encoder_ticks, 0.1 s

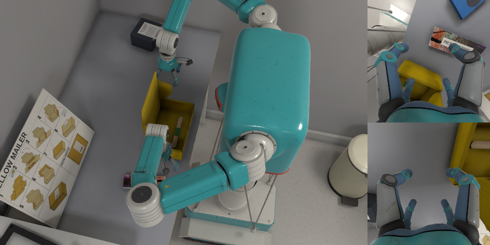R joints 84 58 -95 120 84 -68 34, 377 -203 928, 0 0 -100, 71 71 0, 86, tips 0 -49 123, 50 0 123, 0 50 123, -50 0 123. L joints 75 53 -90 125 78 -73 -20, 324 178 898, -5 -1 -100, 31 95 -2, 100, tips 0 57 123, 57 0 123, 0 -57 123, -57 0 123. Torso joints 494. Base. Camera 151 814 2283, 8 -51 -86, -98 -18 2
3005,2705,972,3410,3008,1276,2437,86,0,-49,123,50,0,123,0,50,123,-50,0,123,2900,2655,1028,3473,2931,1223,1822,100,0,57,123,57,0,123,0,-57,123,-57,0,123,494,0,0,2048

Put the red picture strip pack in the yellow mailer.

3005,2705,972,3410,3008,1276,2436,86,0,-49,123,50,0,123,0,50,123,-50,0,123,2892,2688,1014,3417,2926,1253,1636,100,0,57,123,57,0,123,0,-57,123,-57,0,123,494,0,0,2048
